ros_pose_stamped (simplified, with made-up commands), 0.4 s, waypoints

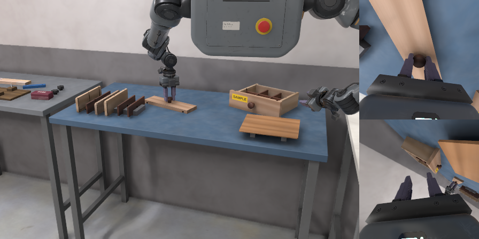R 357 -281 152, 90 33 -29, -44 59 -68, 40. L 594 372 42, 0 0 -100, 54 -84 0, 31. Base. Camera -1215 -5 654, 91 16 -37, 17 -98 -1
right_pose: {position: {x: 0.3565, y: -0.2806, z: 0.1521}, orientation: {x: -0.434, y: 0.677, z: -0.128, w: 0.581}}
right_gripper: {position: 0.0399}
left_pose: {position: {x: 0.5937, y: 0.3721, z: 0.0418}, orientation: {x: -0.960, y: -0.279, z: 0.000, w: 0.000}}
left_gripper: {position: 0.0306}
base: {forward: 0.0000, left: 0.0000, turn_left: 0.000}

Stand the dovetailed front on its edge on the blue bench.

right_pose: {position: {x: 0.3557, y: -0.2808, z: 0.1519}, orientation: {x: -0.434, y: 0.677, z: -0.128, w: 0.581}}
left_pose: {position: {x: 0.5912, y: 0.3716, z: 0.0369}, orientation: {x: -0.960, y: -0.279, z: 0.001, w: 0.000}}
left_gripper: {position: 0.0431}
base: {forward: 0.0000, left: 0.0001, turn_left: 0.000}
